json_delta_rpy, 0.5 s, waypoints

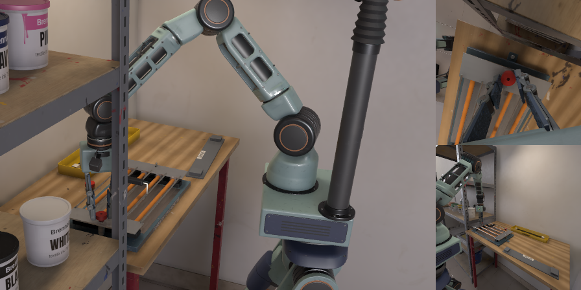R 500 147 69, 0 0 -100, 91 41 0, 29. Base. Camera 124 1335 795, 7 -92 -39, -99 -11 7

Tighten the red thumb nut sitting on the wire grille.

{"arm": {"position": {"x": -0.2, "y": -0.1, "z": -1.1}, "rotation": {"roll": -0.3, "pitch": 0.4, "yaw": -64.1}, "grip": 0.00}}
